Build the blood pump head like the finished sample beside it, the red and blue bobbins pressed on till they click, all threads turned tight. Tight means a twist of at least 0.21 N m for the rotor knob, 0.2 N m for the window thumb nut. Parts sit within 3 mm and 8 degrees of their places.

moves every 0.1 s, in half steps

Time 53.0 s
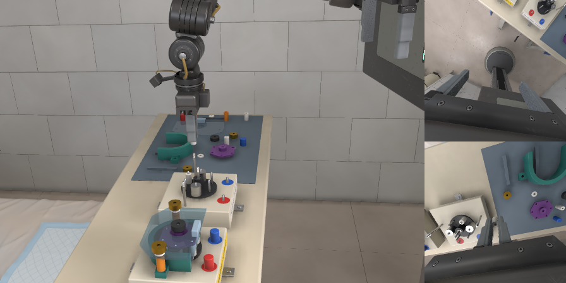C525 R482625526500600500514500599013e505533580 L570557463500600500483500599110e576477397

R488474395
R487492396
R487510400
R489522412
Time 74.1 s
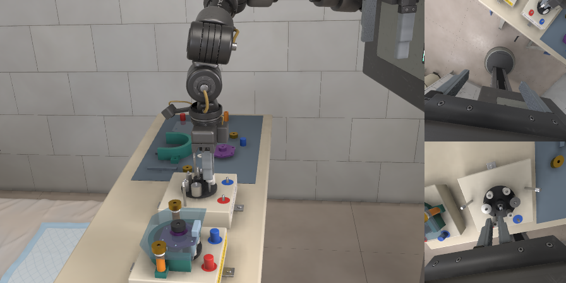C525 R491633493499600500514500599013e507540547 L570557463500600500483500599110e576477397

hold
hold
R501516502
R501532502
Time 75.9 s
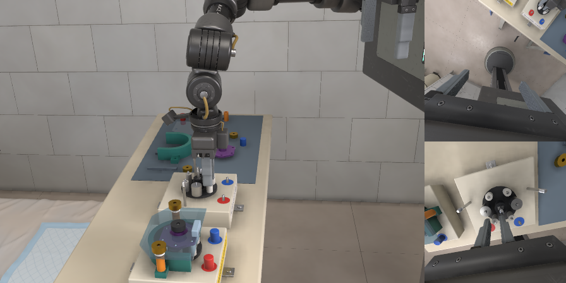C525 R491635493500600500514500599020e506542547 L570557463500600500483500599110e576477397

R501452507500510500500
R496460521500520500500e497472522
R494476535500530500503e496472534
R491486556500534500500
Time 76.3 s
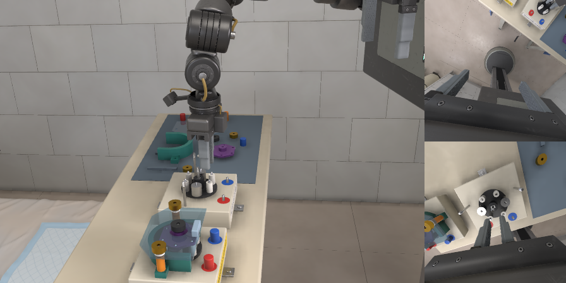C525 R491627499499600500531500595020e506536552 L570557463500600500483500598110e576477397

R487494574500534500500
R486496582500536500500e494486576
R486498580499538498500e499478570
R488498568500538500500e500488561
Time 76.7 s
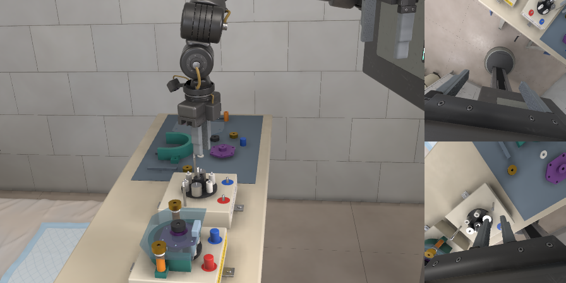C525 R487627515500600500555500584023e505533567 L570557463500600500483500599110e576477397

R491500556500536500500
R491504550500536500500
R491512556500538500500
R489518567500536500500
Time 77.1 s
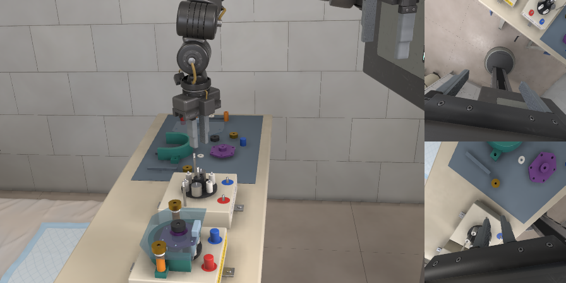C525 R486628527499600500575501566023e505534578 L570557463500600500483500599110e576477397

R488522576500536500500
R487524574500536500500
R489526570500536500500
R489524567500536500500e511516553
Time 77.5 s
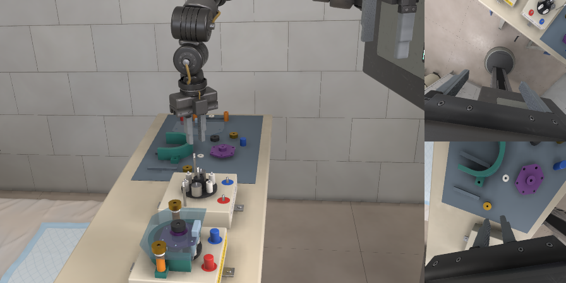C525 R483633542499600500590501544023e506539591 L570557463500600500483500599110e576477397

R488522566500538500500e512512547
R489524567500538500500
R489524567500538500500
R488524568500538500500
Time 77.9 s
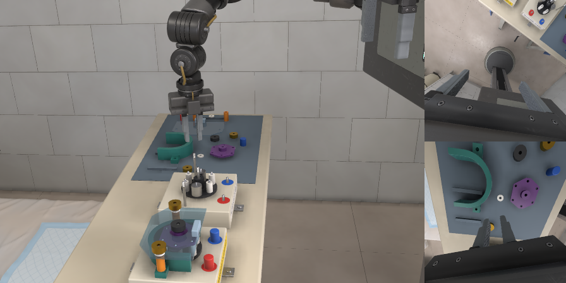C525 R480638556500600500598500517023e509542602 L570557463500600500483500599110e576477397

R488522566500536500500
R490524564500536500500
R489520560500534500500
R492516545500526500500
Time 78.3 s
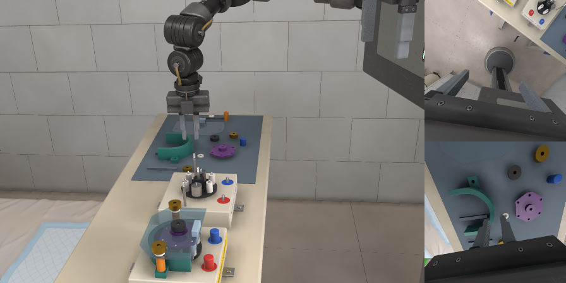C525 R478643569500600500600500492023e512546610 L570557463500600500483500599110e576477397

R495510532501518502500
R497504515501510502500
hold
R502500499
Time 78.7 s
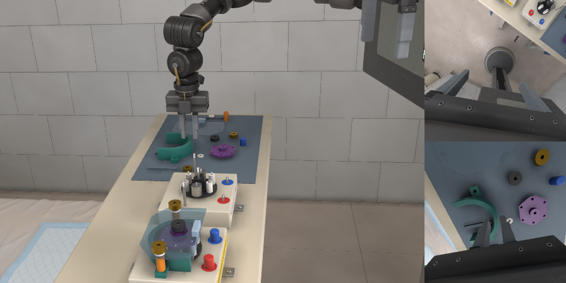C525 R477644572499600500599501486023e514548613 L570557463500600500483500599110e576477397

hold
R500504500
R500516500
R502530499
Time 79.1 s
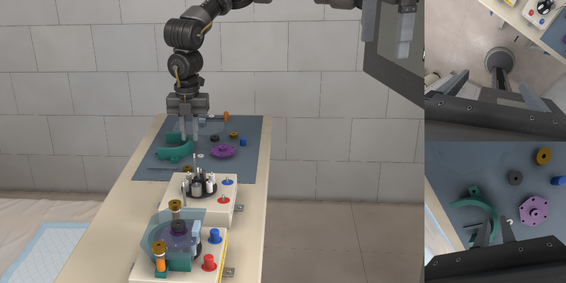C525 R478646572499600500599501486023e514549613 L570557463500600500483500599110e576477397

R502534499
R500528500e498510494
R500516500
hold
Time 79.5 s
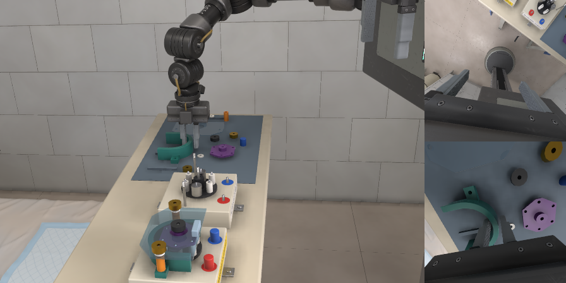C525 R478651572499600500599501486023e513551611 L570557463500600500483500599110e576477397

hold
R500498500500500500477
hold
hold
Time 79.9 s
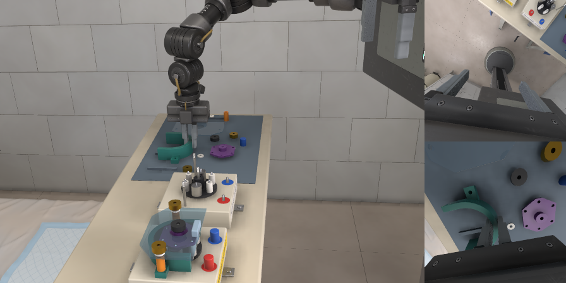C525 R478651572499600500599501486012e513551611 L570557463500600500483500599110e576477397

hold
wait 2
R500484497
R501468494500498500500
R500462490500488500500
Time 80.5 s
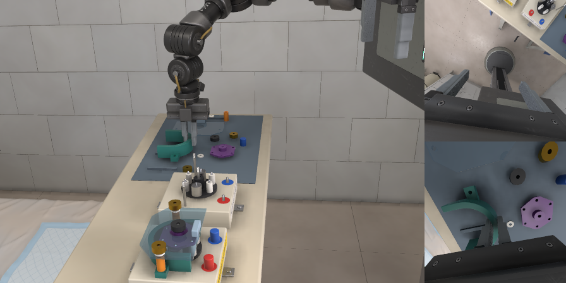C525 R477649572499600500599501486012e513549612 L570557463500600500483500599110e576477397

R500466484500476500500
R499472480500466500500
R499476476500462500500
R499478473500462500500
